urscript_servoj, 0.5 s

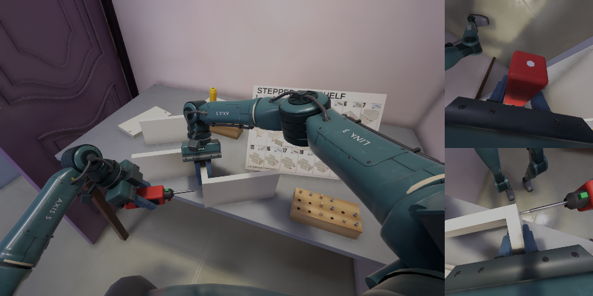R joints 80 15 -104 49 -67 91 -137, 503 -132 81, -44 9 -89, 21 98 0, 18. L joints 42 13 -39 77 -118 90 115, 500 28 79, -8 -50 -86, 98 -20 3, 42. Torso joints 405. Base. Head -22 42. Camera 107 -31 580, 69 -28 -67, -37 -93 0
servoj([1.3985, 0.2699, -1.8220, 0.8498, -1.1685, 1.5800, -2.3952]) # right
rq_move(214) # right
servoj([0.7311, 0.2315, -0.6785, 1.3377, -2.0570, 1.5633, 2.0109]) # left
rq_move(158) # left
set_torso([0.405])
set_base([0.000, 0.000, 0.0000])
set_head([-0.3823, 0.7330])

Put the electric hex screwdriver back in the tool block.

servoj([1.3995, 0.2819, -1.8203, 0.8704, -1.1697, 1.5727, -2.3989]) # right
rq_move(255) # right
servoj([0.7425, 0.2285, -0.6764, 1.3170, -2.0396, 1.5781, 2.0008]) # left
rq_move(181) # left
